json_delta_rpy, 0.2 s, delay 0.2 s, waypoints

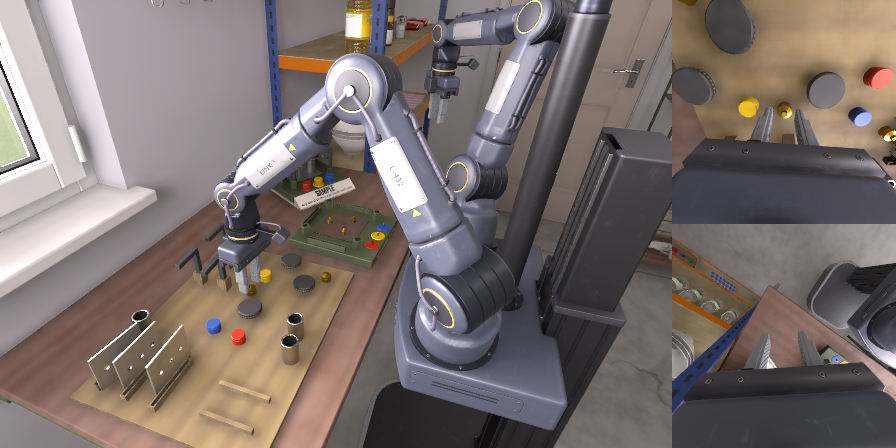R 191 -484 1113, 0 0 -100, -58 81 0, 40. L 489 136 900, 0 0 -100, 14 99 0, 31. Base. Camera 112 713 1482, 26 -80 -54, -95 -31 2

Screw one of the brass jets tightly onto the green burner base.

{"right": {"position": {"x": -0.2, "y": 0.1, "z": -0.3}}, "left": {"position": {"x": 0.0, "y": 0.0, "z": -14.0}, "rotation": {"roll": -0.1, "pitch": 0.1, "yaw": -0.3}}, "base": {"forward": 0.3, "left": -0.5, "turn_left": 0.0}}
